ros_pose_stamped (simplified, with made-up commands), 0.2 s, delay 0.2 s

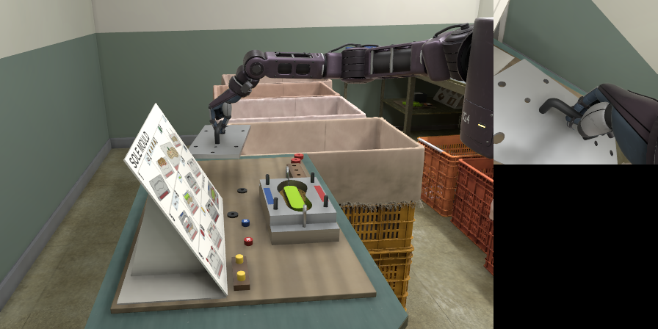R 606 -431 151, 0 0 -100, 98 -20 0, 0, tips 13 39 103, 20 44 104, 5 40 104, -8 35 48, -18 35 43. Base. Camera 505 784 483, 3 -94 -34, -100 -2 -2
pose: {position: {x: 0.6061, y: -0.4313, z: 0.1510}, orientation: {x: -0.776, y: -0.631, z: 0.001, w: 0.001}}
gripper: {position: 0.0000}
thumb: {thumb_x: 0.0134, thumb_y: 0.0394, thumb_z: 0.1030}
index: {index_x: 0.0196, index_y: 0.0442, index_z: 0.1042}
middle: {middle_x: 0.0048, middle_y: 0.0396, middle_z: 0.1036}
ring: {ring_x: -0.0081, ring_y: 0.0353, ring_z: 0.0475}
little: {little_x: -0.0182, little_y: 0.0348, little_z: 0.0429}
base: {forward: 0.0000, left: 0.0000, turn_left: 0.000}

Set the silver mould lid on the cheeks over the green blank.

pose: {position: {x: 0.6054, y: -0.4302, z: 0.1568}, orientation: {x: -0.776, y: -0.631, z: -0.001, w: 0.001}}
thumb: {thumb_x: 0.0198, thumb_y: 0.0768, thumb_z: 0.0738}
index: {index_x: 0.0149, index_y: 0.0236, index_z: 0.0924}
middle: {middle_x: 0.0023, middle_y: 0.0208, middle_z: 0.0895}
ring: {ring_x: -0.0082, ring_y: 0.0345, ring_z: 0.0481}
little: {little_x: -0.0180, little_y: 0.0348, little_z: 0.0428}
base: {forward: -0.0135, left: 0.0965, turn_left: -0.169}
